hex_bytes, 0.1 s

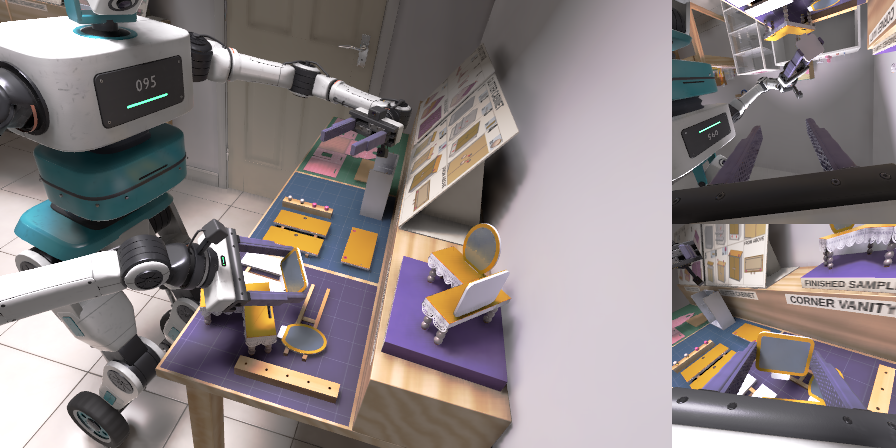R -4 510 527, 78 41 47, 33 36 -87, 83. L 65 356 789, -60 0 -80, 80 0 -60, 70. Base. Camera 1441, 9 59 80, 99 -15 0

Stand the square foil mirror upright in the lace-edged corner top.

80980B7837FA8D97C26E7800800800800800800742800800800
